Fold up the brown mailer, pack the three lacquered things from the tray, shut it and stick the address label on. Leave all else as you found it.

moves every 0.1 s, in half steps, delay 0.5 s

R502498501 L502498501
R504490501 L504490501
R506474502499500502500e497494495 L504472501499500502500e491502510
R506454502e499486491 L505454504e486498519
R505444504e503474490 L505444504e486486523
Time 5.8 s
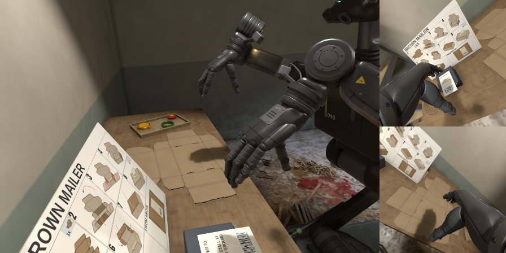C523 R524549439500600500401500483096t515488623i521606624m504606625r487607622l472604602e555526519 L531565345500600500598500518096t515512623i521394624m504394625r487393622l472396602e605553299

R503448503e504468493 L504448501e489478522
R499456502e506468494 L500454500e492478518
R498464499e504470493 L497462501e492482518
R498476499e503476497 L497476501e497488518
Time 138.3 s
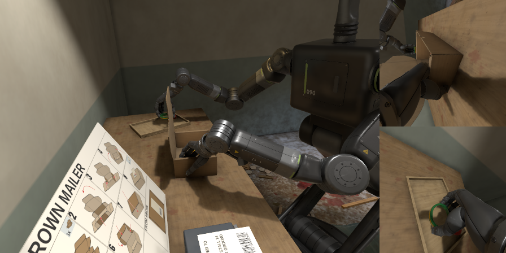C523 R464600534500600499404500528063t515502625i521581625m504581625r487575621l472578609e556587543 L493610416437578498491490401003t520457623i522438624m504440625r488443621l473440609e588586367

R557458432500480500500
R567474420500476500500
R571486413500474500500
R572488411500472500500
R572488411501472498500 Li498521491r500503499l500501500
R572486410499472497500t499516500r500499500
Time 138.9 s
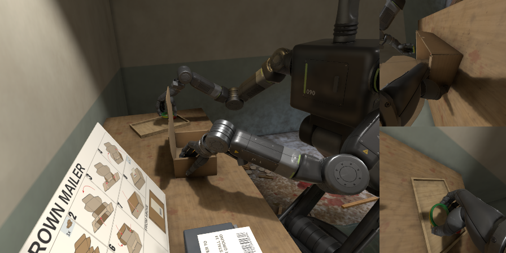C523 R469595528500600500403500522063t515502625i521581625m504581625r487575621l472578609e557587544 L493610416437578498491490401003t520457623i522438624m504440625r488443621l473440609e588586367

R572486411498474499500
R569486408500474500500e495490509
R558490403500476500500e478466523
R545492397501480498500e458460512
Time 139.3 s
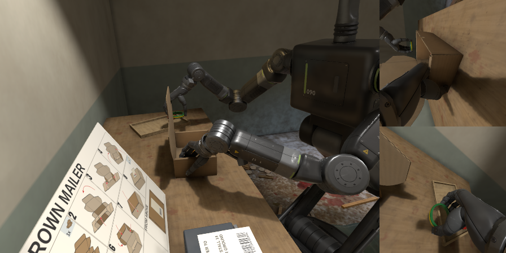C523 R485592508500600500400500502063t515502625i521581625m504581625r487575621l472578609e561591543 L493610416437578498491490401003t520457623i522438624m504440625r488443621l473440609e588586367

R528496391499484497500e444474478
R514496387498488499500
R506498387498490499500
R506496387498490499500
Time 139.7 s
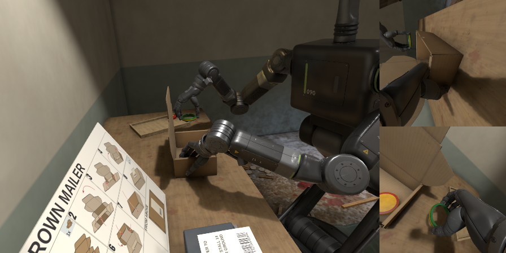C523 R498590490499600500401499484063t515502625i521581625m504581625r487574621l472578609e559589544 L493610416437578498491490401003t520457623i523438624m504440625r488443621l473441609e588586367

R506496387500490500500
R506498387500490500500
R508500389499490502500
R508508395497490501500
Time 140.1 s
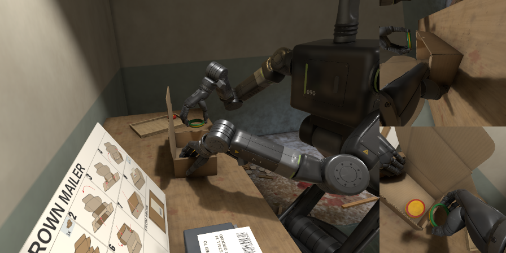C523 R502590467500600500403500475063t515502625i521581625m504581625r487574621l472578609e547588533 L493610416437578498491490401003t520457623i523438624m504440625r488443621l473441609e588586367

R506536427
R504568461500496500500
R504584489
R503582497
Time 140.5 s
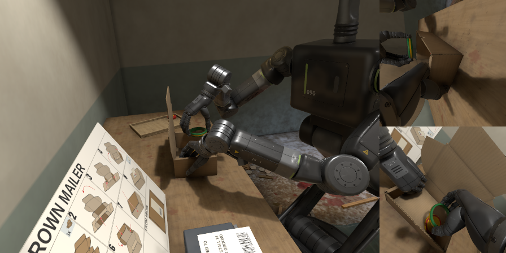C523 R503590447501600500405501469063t515502625i521581625m504581625r487574621l472578609e539589513 L493610416437578498491490401003t520457623i523438624m504440625r488443621l473441609e588586367

R503572497
R506560495
R506536494 Lt503475487i497521490r500499500l500499500
Lr500501499
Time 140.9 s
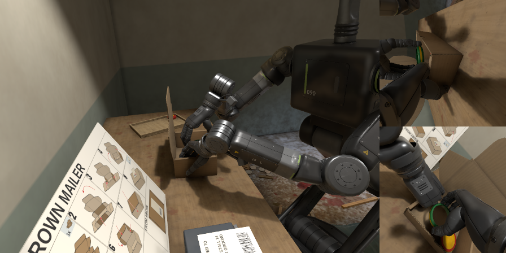C523 R504599435500600500406501465063t515502625i521580625m504580625r487574621l472578609e543594509 L493610416437578498491490401003t520457623i523438624m504440625r488443621l473441609e588586367

hold
Li500520491r501503499
hold
R505504497 Li502519492l500501500
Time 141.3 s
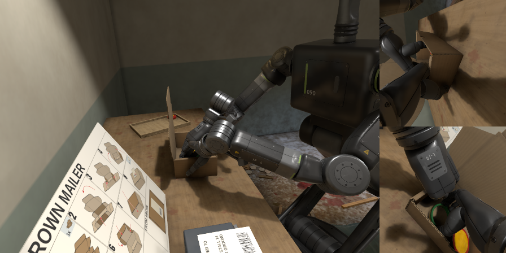C523 R503612435500600499406500465063t514502625i520580625m504580625r487574621l472578609e548597512 L493610416437578498491490401003t520457623i523438624m505441625r488443621l473441609e588586366

R506502502
R505502504t500508500i500497500m500495499
Rt499500500i500499500m500499500
Rt500499500i500501500m500501500r500501500l500501500 Lt502475487i499520491r500502499l500499500
Rt500498500i500501500m500501500r500502500l500502500
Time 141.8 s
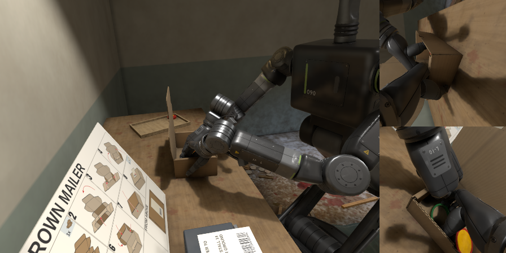C523 R503613435500600499406499465063t514502625i520580625m504580625r487574621l472578609e548598512 L493610416437578498491490401002t519457623i519439624m505441625r488443621l473440609e588586366

Rt500498500i500502500m500502500r500503500l500503500
Rt500497500i500503500m500503500r500503500l500504500
Rt499496500i500503500m500503500r500503500
Rt499495500i501503500m500503500
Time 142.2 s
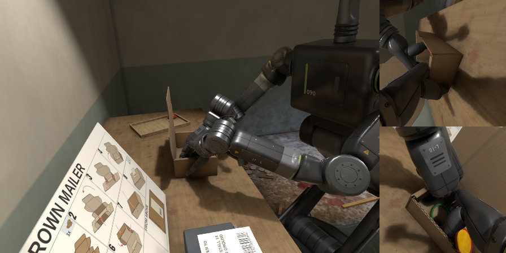C523 R503613435500600499406500465066t514501625i520582625m504581625r487575621l472578609e548597513 L493610416437578498491490401002t520457623i522439624m505441625r488443621l473441609e588586366

R503482503
R505450506t500495499
R504420508500500500500t500494499e468472490
R502408507m500499500
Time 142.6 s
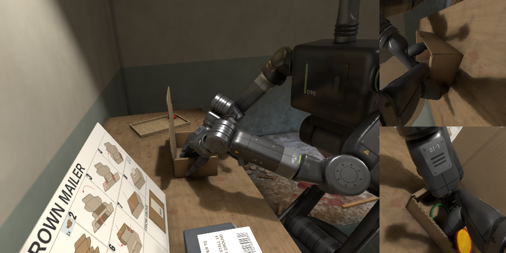C523 R503613435500600500406500465070t514500625i520585625m504585625r487579621l472582609e548597513 L493610416437578498491490401002t520457623i522439624m505441625r488443621l473440609e588586366

R500414519502496501500t502500499i501503500m500503500r500511501l500509499 Lt501474487r500504499l500501500
R502426532502488501500t502507499i500502500
R500446559503482503500t501508499
R498472585503476503500t500500501i500498501m500499500 Lr500502499
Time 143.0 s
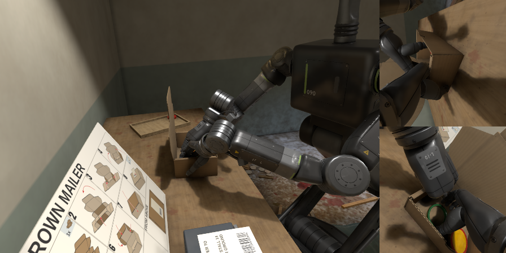C523 R504603436500600499406500465074t513497625i521587625m504586625r487579621l472582609e545595512 L493610416437578498491490401003t520457623i522439624m504441625r488443621l473440609e588586366

R497492604503472503500t500500499i500501500m500501500
R497500608503470505500t500504500i500499500m500499500
R497500608505470506500t501512500i500496500m500498500
R497498608505472506500t501517500i500492500m500496500
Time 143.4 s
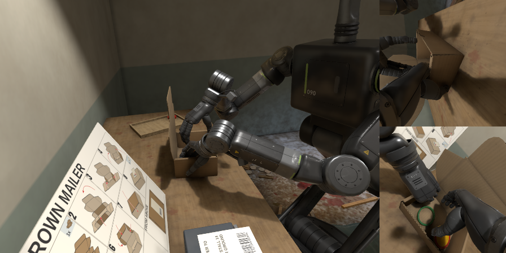C523 R503590443499600500409499458071t515503625i521589625m504589625r487589622l472591608e540589515 L493610416437578498491490401003t520457623i522439624m504441625r488443621l473441609e588586367

R496498606503472503500t500499500i500501500m500501500 Lr501503499l499499500
R496500606503472503500t499492499i500505500e574458590
R488500605505472506500e571470568
R478502602505472506500e558486543
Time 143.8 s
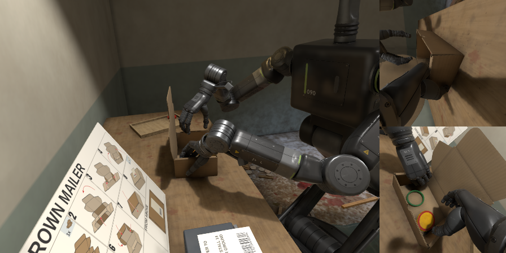C523 R502590465495600502420498440066t515507625i521587626m504588625r487590622l472592608e549584540 L493610416437578498491490401003t520458623i522439624m504441625r488443621l473441609e588586366

R466506601503474503500
R461510599503474503500
R457510598505476506500
R457510598505476506500
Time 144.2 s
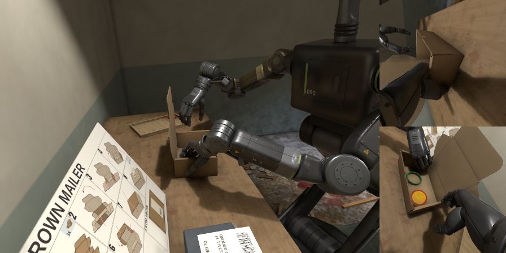C523 R501590487492600503433497425068t515506625i521588626m504588625r487590622l472592608e563575559 L493610416437578498491490401003t520458623i522439624m504441625r488443621l472440609e588586366

R457510598505474504500
R457508596505474504500
R457508598505474506500
R459510598505476506500
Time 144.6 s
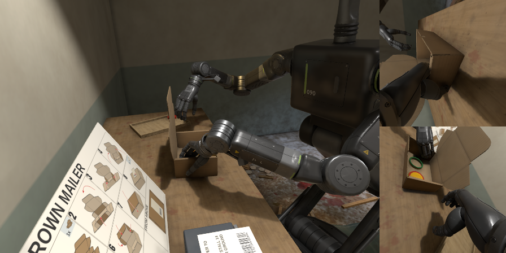C523 R493592507488599503448497414069t515505624i521589626m504589625r487590622l472592608e570575562 L493610416437578498491490401003t520458623i522439624m504441625r488443621l472440609e588586366

R457510596505476504500
R457510596505476504500
R459508590505476504500
R467506578505480504500
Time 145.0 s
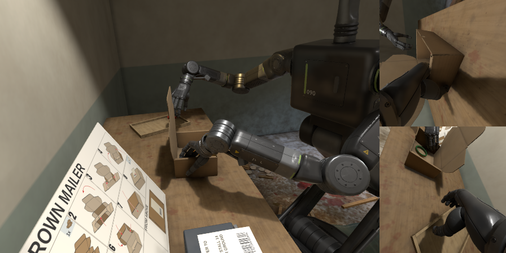C523 R482594530484599503467497406069t515505624i521589626m504589625r487590622l472592608e567571563 L493610416437578498491490401003t520458623i522439624m504441625r488443621l472440609e588586366

R471504566503484503500e449462476
R479504552503488503500
R489500528
R498500506
